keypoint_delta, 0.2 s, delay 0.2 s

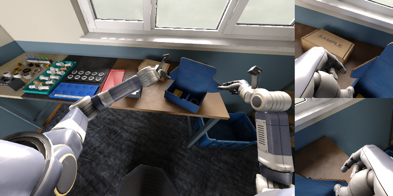R 406 398 415, -41 64 65, 85 1 52, 15, tips 15 26 124, 15 69 125, 6 43 71, -10 41 64, -22 40 58. L 118 400 507, 72 64 27, 34 0 -94, 18, tips 15 -24 124, 14 -71 126, 7 -44 74, -10 -40 66, -22 -39 59. Base. Head 10 50. Camera 579, 0 77 64, 100 0 0

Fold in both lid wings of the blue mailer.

R512485490502499500494499496t500500500i500500500m500501503r500499502l500500500 L484474553501501471515502465t500499501i500500500m500500500r500500500l500500500 B500500500 E500500
